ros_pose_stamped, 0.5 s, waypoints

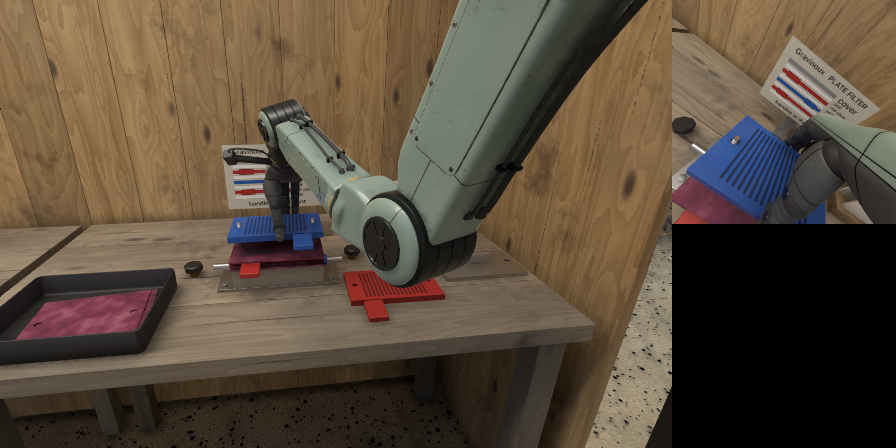R 544 -401 957, 1 -1 -100, 47 -88 2, 115, tips 19 -13 147, 27 122 150, 5 121 150, -17 121 145. Base. Camera 158 280 1261, 32 -87 -37, -94 -35 0
pose: {position: {x: 0.5437, y: -0.4015, z: 0.9568}, orientation: {x: 0.970, y: 0.242, z: 0.003, w: 0.007}}
gripper: {position: 0.1152}
thumb: {thumb_x: 0.0194, thumb_y: -0.0129, thumb_z: 0.1475}
index: {index_x: 0.0269, index_y: 0.1222, index_z: 0.1499}
middle: {middle_x: 0.0052, middle_y: 0.1213, middle_z: 0.1501}
ring: {ring_x: -0.0165, ring_y: 0.1210, ring_z: 0.1450}
base: {forward: 0.0000, left: 0.0000, turn_left: 0.000}

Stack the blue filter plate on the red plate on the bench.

pose: {position: {x: 0.5290, y: -0.3968, z: 1.0147}, orientation: {x: 0.970, y: 0.241, z: 0.002, w: 0.006}}
gripper: {position: 0.1005}
thumb: {thumb_x: 0.0204, thumb_y: 0.0306, thumb_z: 0.1517}
index: {index_x: 0.0262, index_y: 0.1030, index_z: 0.1540}
middle: {middle_x: 0.0052, middle_y: 0.1103, middle_z: 0.1501}
ring: {ring_x: -0.0164, ring_y: 0.1149, ring_z: 0.1460}
